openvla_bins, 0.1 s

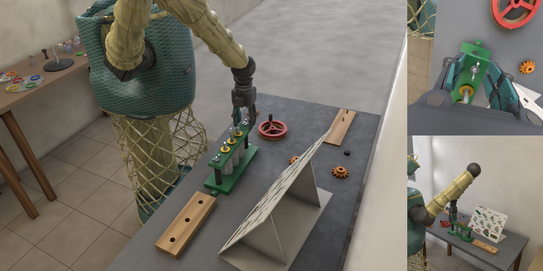R 160 -55 1251, 10 80 59, 88 21 -43, 48. Base. Camera 862, -10 -80 -59

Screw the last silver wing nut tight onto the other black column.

128 128 128 127 123 125 109 128 128 128
